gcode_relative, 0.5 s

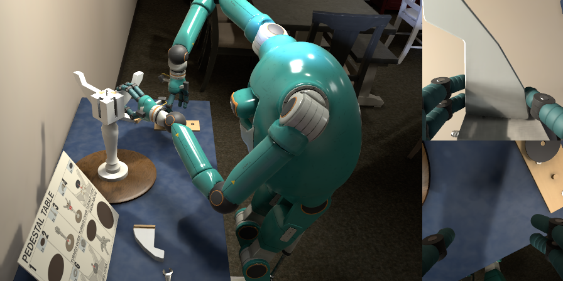R 366 -301 175, 0 -1 -100, -48 -88 1, 82, tips 0 -50 145, 12 49 147, -12 49 147. L 551 -135 316, 76 -65 1, -1 -4 -100, 56, tips 0 41 145, 12 -33 146, -12 -33 147. Base. Camera 382 1198 1059, -9 -82 -56, -100 6 7

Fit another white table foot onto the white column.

T1 G91 G1 X0.0 Y0.0 Z0.0 A0.0 B0.0 C0.0 S104.8
T1 M100 (thumb) 0.0 -9.1 0.0
T1 M100 (index) 0.0 9.7 0.0
T1 M100 (middle) 0.0 9.9 0.0
T2 G91 G1 X0.0 Y0.0 Z0.0 A0.0 B0.0 C0.0 S65.1
T2 M100 (thumb) 0.0 27.9 4.9
T2 M100 (index) 0.0 -23.6 5.1
T2 M100 (middle) 0.0 -23.6 4.2
